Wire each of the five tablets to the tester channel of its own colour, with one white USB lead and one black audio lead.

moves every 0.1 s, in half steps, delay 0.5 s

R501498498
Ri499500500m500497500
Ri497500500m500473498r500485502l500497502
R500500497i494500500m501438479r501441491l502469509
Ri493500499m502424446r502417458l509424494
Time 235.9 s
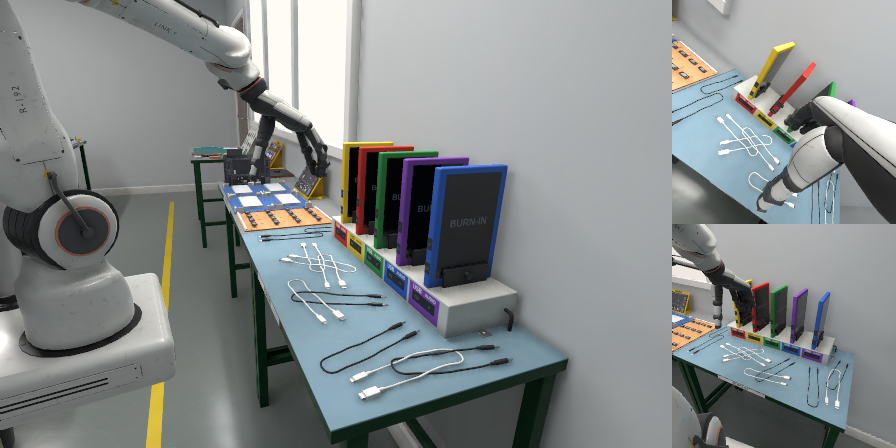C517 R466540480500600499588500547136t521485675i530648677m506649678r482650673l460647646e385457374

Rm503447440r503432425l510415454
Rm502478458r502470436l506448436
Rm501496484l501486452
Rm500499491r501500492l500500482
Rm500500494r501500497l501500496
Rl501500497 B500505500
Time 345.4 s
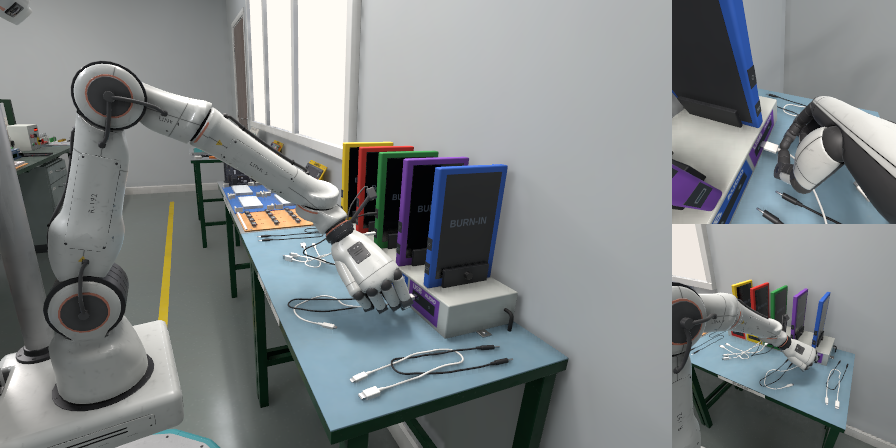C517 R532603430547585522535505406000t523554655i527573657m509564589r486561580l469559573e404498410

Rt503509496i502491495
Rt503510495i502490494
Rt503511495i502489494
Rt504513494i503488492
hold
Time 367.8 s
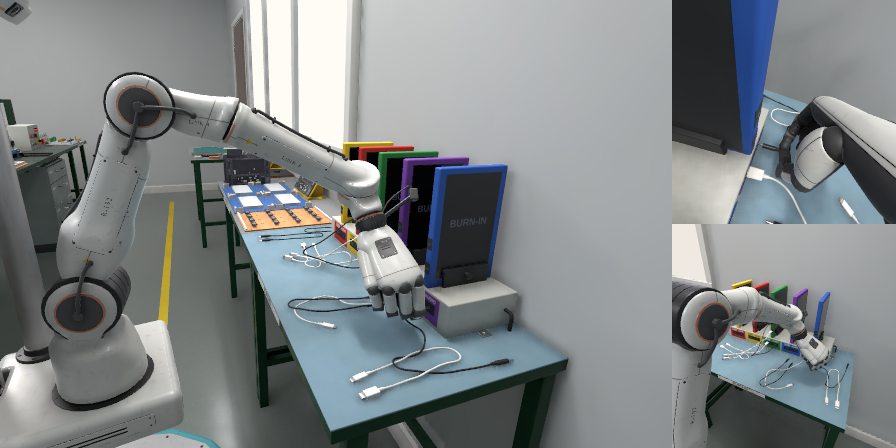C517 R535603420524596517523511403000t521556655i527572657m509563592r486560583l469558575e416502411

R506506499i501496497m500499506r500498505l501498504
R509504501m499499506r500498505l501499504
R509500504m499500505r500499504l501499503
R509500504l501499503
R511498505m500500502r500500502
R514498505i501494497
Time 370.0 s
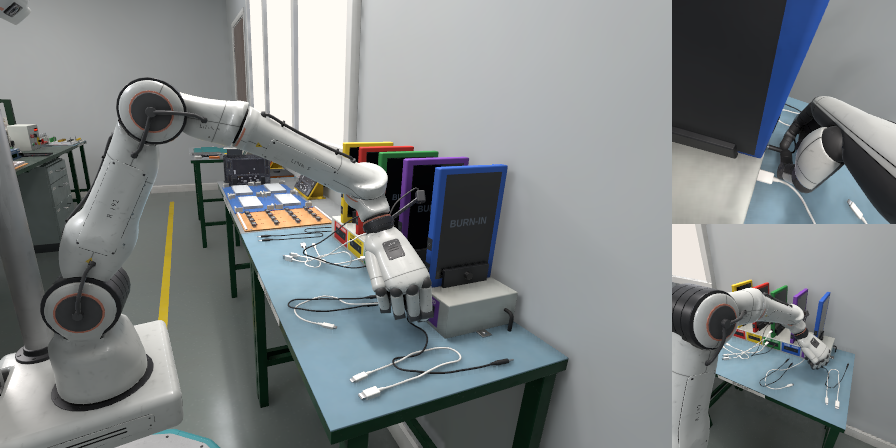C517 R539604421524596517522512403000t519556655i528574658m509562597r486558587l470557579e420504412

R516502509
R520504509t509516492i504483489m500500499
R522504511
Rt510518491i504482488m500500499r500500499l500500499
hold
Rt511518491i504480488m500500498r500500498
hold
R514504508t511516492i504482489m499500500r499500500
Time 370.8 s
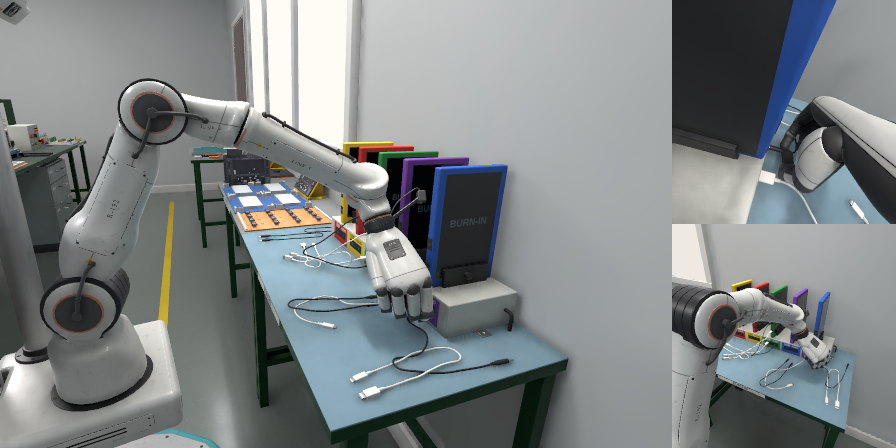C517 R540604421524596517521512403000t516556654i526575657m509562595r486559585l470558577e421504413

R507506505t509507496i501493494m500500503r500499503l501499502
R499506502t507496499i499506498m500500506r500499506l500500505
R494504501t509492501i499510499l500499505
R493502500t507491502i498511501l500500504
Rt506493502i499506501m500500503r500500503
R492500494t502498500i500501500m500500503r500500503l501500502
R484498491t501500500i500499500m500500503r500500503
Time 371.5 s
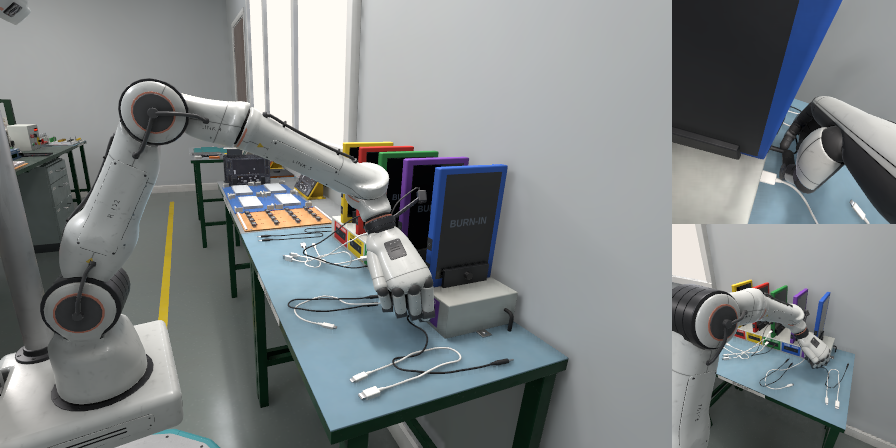C517 R540604421524596517522512403000t515556653i526575657m509562595r486558585l469557577e420504412

R476498488m499500503r500499502l501499501
R476500488t499501500r500499502l500499501
R481502492m500500503
R491502496m500500502
hold
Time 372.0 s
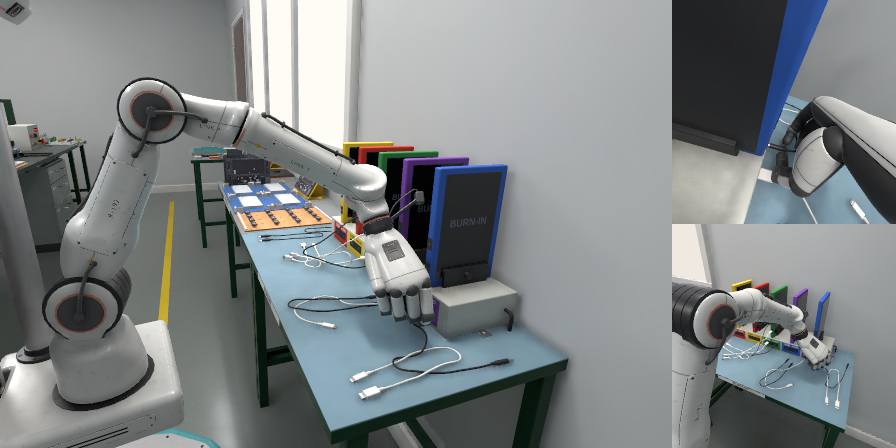C517 R538605421524596517523511403005t525547654i525586657m509562602r486558592l470556583e418503412

hold
hold
R502494501
R503490502t500502500i500497500
R502492501t500505500i500495500
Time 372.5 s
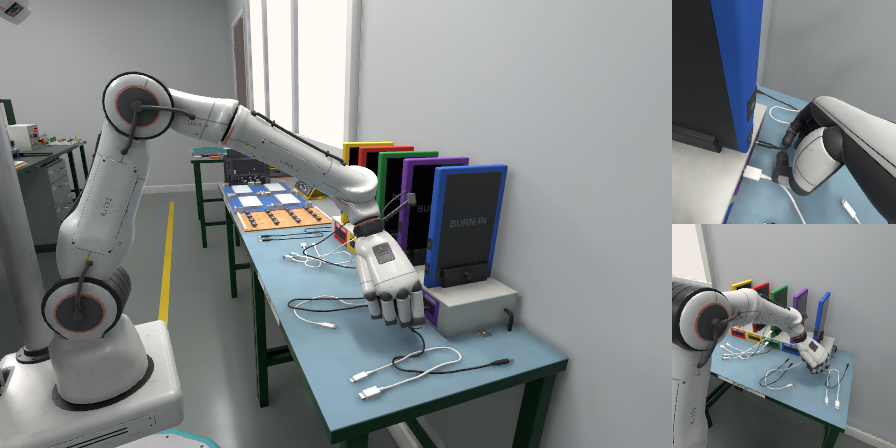C517 R534605419524596517523511403004t524548655i525585657m509562605r486557594l469555584e415502411

hold
Rt500504500i501495500
Rt500503500i501495500
Rt500503500i501495500
Rt500504500i500495500
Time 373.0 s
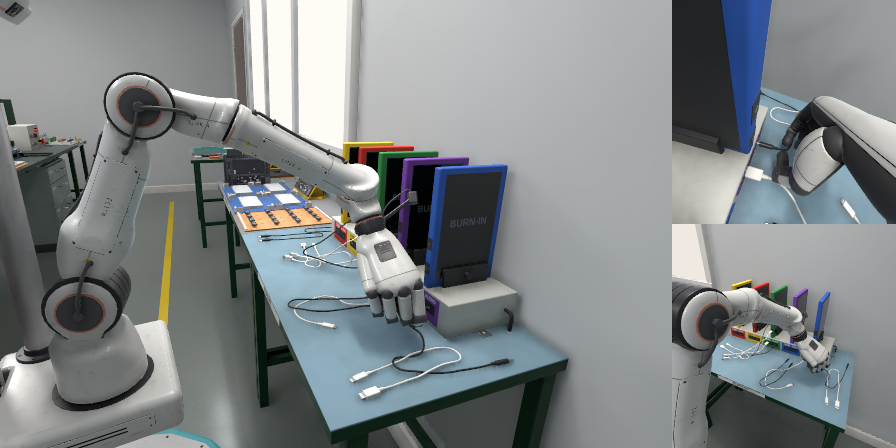C517 R535604419524596517522511403001t524550655i525583657m509562605r486557594l469555584e416502411

Rt500504500i500495499
Rt500504500i501495499
Rt500505499i501494498
Rt501505497i501494497m500500499r500500499l501500500
Rt502515491i503485490m500500496r500501496l501501497
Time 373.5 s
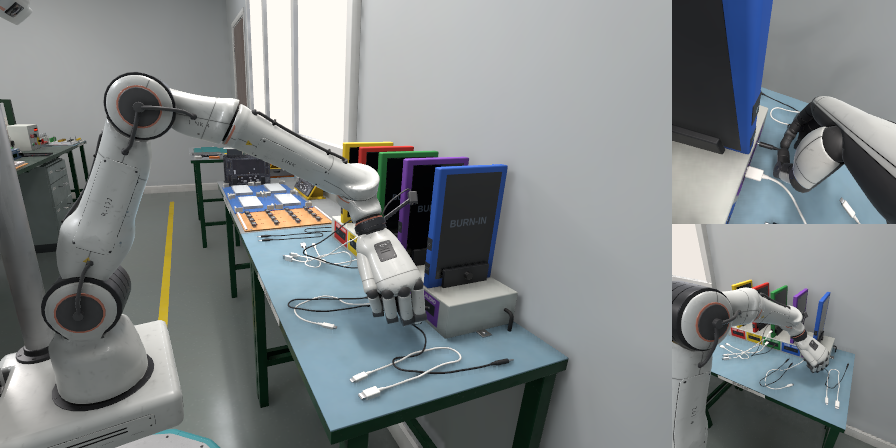C517 R535604419524596517523511403000t524556655i526576658m509562605r486557594l469555584e416502411

Rt504524485i505476483m500500495r500500496l501501496
Rt504527483i506475481m500500495r500500496
Ri506475482m500500495r500500496l501501497
R502496501t504526484m500500496r500500496l501501497
R505496503m500500496r500501496l501501497
R508494506m500500496r500501496l500501497
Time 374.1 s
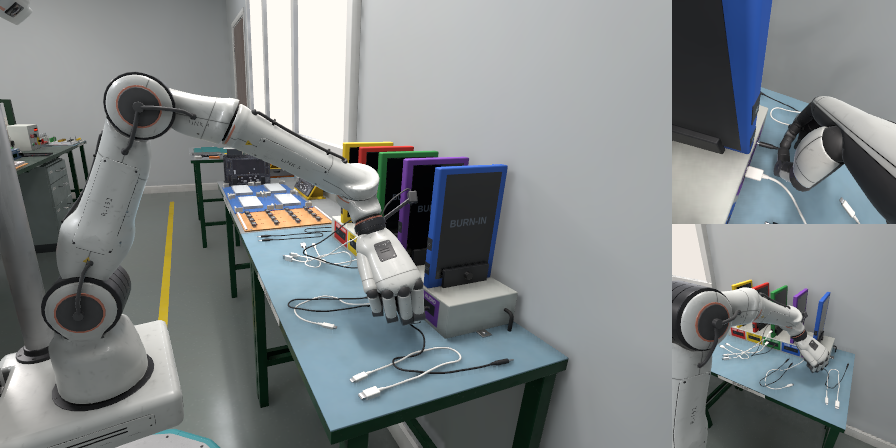C517 R535604419524596517523511403000t525557655i526574657m509562602r486557591l470556582e416502411

R510494507m500500496r499501496l500500497
R510494507m500500496r499501496l500501497
R513496506m500501496l500501497
R514496508r500502498l500501498
R514496508m500502498r500502498
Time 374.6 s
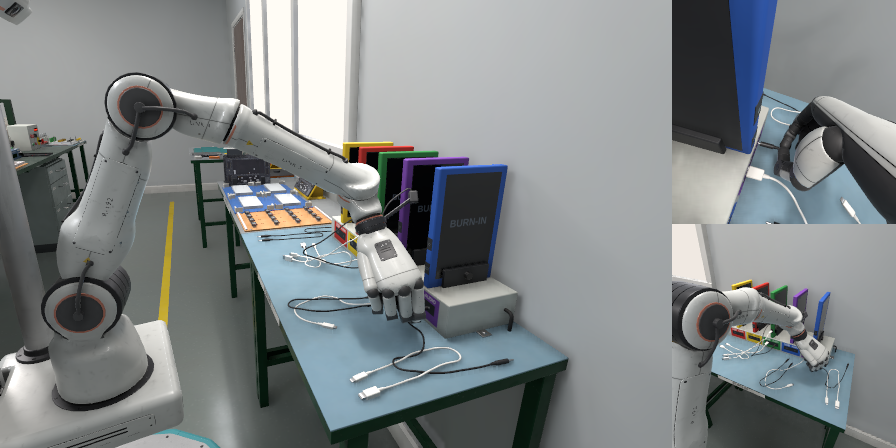C517 R535604420524596517522511403000t525558655i526574657m509562595r486558585l470558577e416502411

R514494508
R516494509t504525485i506476483r499502499
Rt503522487i505478485m500500501
R515494506t503519489i504480487
Rt502516491i503483489m500499502r500499501l501499501
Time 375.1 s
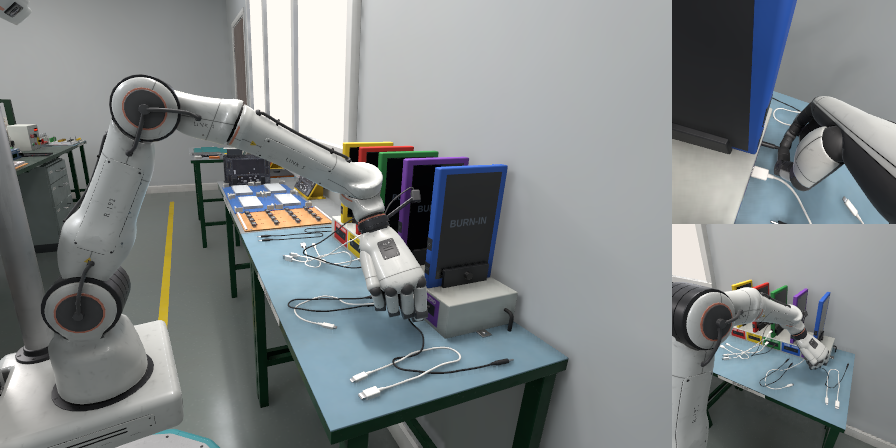C517 R537604421524596517522511403000t525558655i526574657m509563589r486560580l469559573e418503412

Rt502513492i503485491m500499503r500499502l501499502
Rt501511494i502488493m500499504r500499503l501499503
R519494508t500508496i500491495m500499504r500499504l501499503
R522496511t500505497i500494496m500499504r500499504l501499503
Rt502503498i500494497m500499504r500499504l501499503
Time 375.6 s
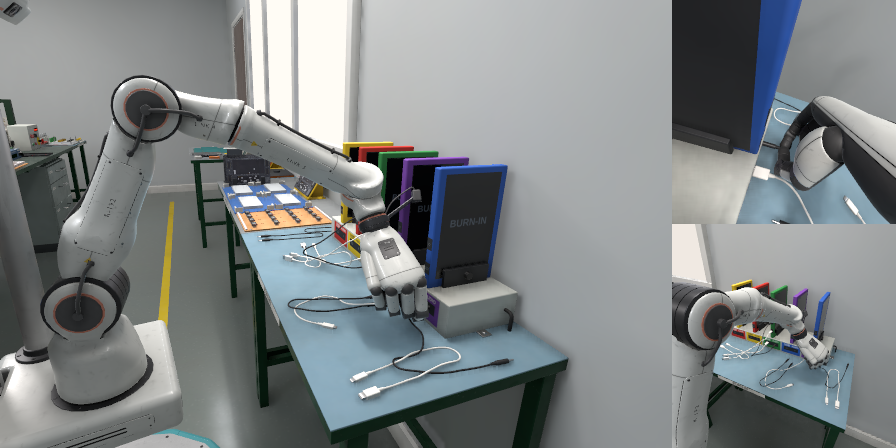C517 R537604421524596517522512403000t525558655i527575658m509564590r485561580l469559573e418503412

Rm500500504r500499503l501499503
Rt506503499m500500504r500499503
hold
Rl500500501
R507498505t506500499i501498498m499500502r500500502l500500502
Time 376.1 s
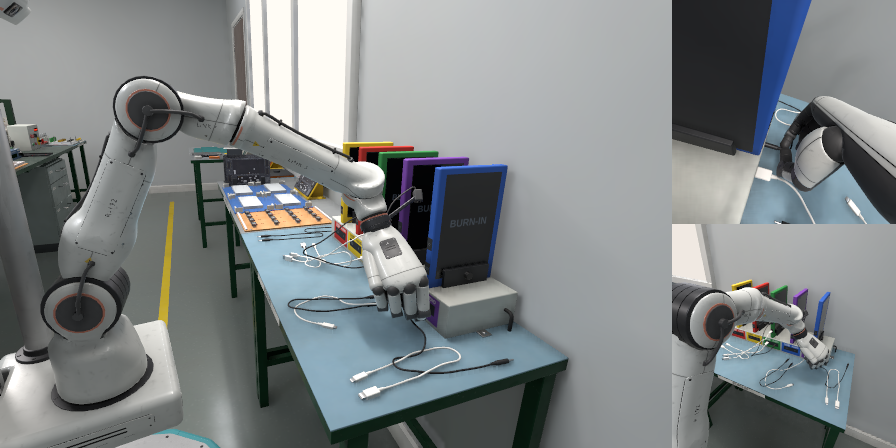C517 R538604422524596517522512403000t519558654i526576657m509562596r486559586l470557578e419503412

R502498504t506494500i500504499m499500503r500500503l500500502
R499498502t505491501i499509499m500500503r500500503l501499503
R494500498t502492501i499509500m500500503r500500503l500500502
Ri499506500m500500503l500500502
R494496498t500498500r500499502
R487496494
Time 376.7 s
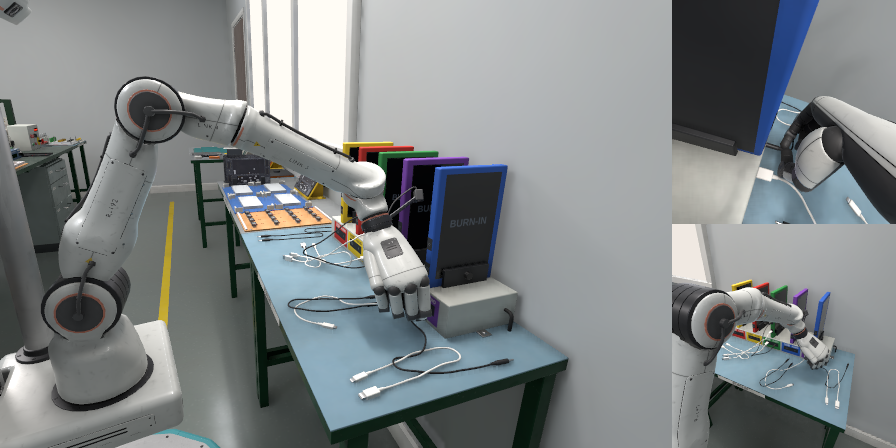C517 R538604422524596517522512403000t520557654i527576657m509561601r486558590l469556581e419503412

R480494491
R486494492i500499500
hold
R498500499
hold
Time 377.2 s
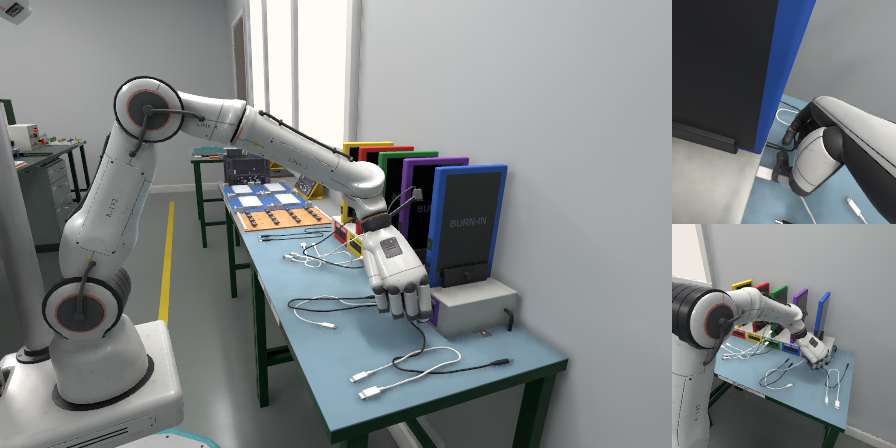C517 R538603422524596517523511403004t524548655i525586656m509561605r486557594l469556584e417503412

hold
Rt500503499i500498499m500500499r500500499l501500500
Rt500501500i500499500m500501500
Rt500503499i500497499m500501499
Rt501506498i501494498m500500496r500500496l500500496
Rt500499500i500500501m500500501r500500501l500500501
R496496499r500500501
R492488497l500500502
R490480493t500497501i499503500
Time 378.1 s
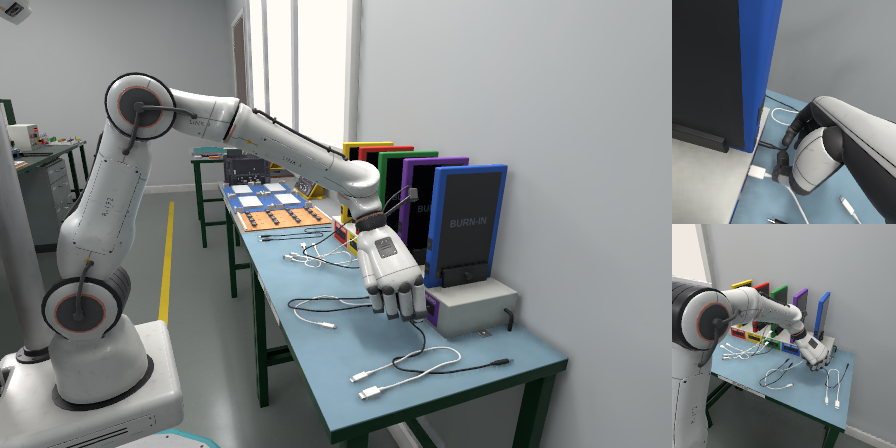C517 R535603421524596517523511403002t524550654i526584656m509562605r486557594l470556584e416502411

R484478488500492500500t500496501i499504500
R478480487500484500500
R479486488498474499500t500498500
R485490490498466499500
R489492488498464499500
